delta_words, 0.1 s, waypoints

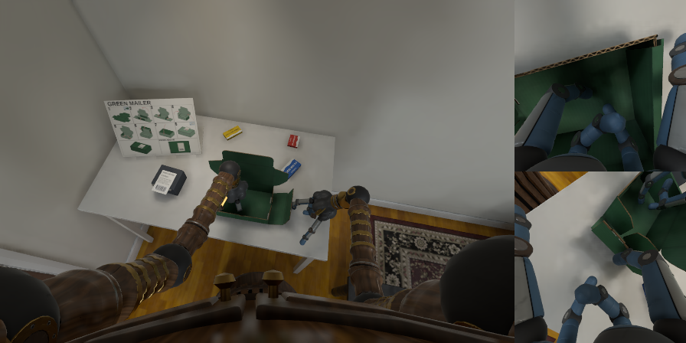R 204 1074 388, -58 81 10, 18 0 98, 101, tips 0 -146 157, 45 0 178, 0 -26 114, -22 0 179. L -107 1120 460, 0 100 0, -94 0 -34, 101, tips 0 146 157, 31 -2 178, 0 25 113, -20 1 178. Base. Camera 1140, 0 88 48, 100 0 0

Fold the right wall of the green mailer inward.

R left 78 up 30 away 15 tipnear 1 tipright 4 close 1t500500500i500500500m500500499r500500500 L left 1 down 12 near 3 tipaway 0 open 1t500500499i501498502m500499500r492498503 B500500500
